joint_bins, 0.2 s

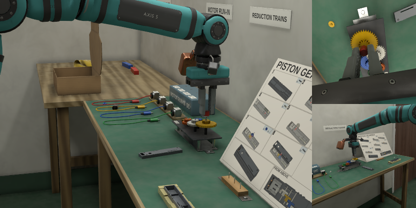R joints 70 14 89 0 77 -79, 308 -691 106, 0 0 -100, -14 99 0, 15. Base. Camera -932 -384 439, 96 -13 -24, -13 -99 0

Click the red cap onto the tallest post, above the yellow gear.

128 128 129 128 127 128 16 128 128 128
